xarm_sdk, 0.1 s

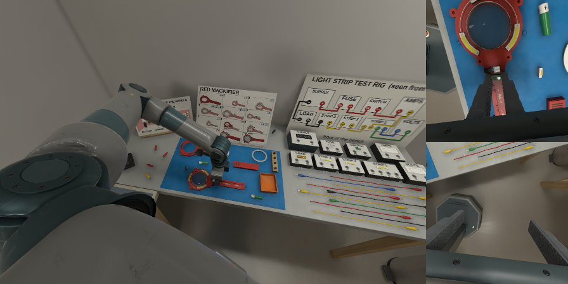R 449 -427 430, 0 0 -100, 0 -100 0, 128. L 441 225 21, 0 0 -100, 92 39 0, 19. Base. Head 33 50. Camera 119 41 756, 54 35 -77, 55 -84 0
right.set_servo_cartesian([449.1, -426.6, 430.5, -179.9, 0.1, 0.0])
right.set_gripper_position(850)
left.set_servo_cartesian([441.3, 225.2, 20.7, -179.9, 0.1, 112.8])
left.set_gripper_position(127)
base.move(0.0, 0.0, 0.0)
head.move(33.2, 49.9)

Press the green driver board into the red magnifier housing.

right.set_servo_cartesian([449.1, -426.7, 430.4, -179.9, 0.1, 0.0])
left.set_servo_cartesian([440.8, 224.9, 12.9, -179.9, 0.1, 112.9])
left.set_gripper_position(80)
head.move(33.1, 49.9)
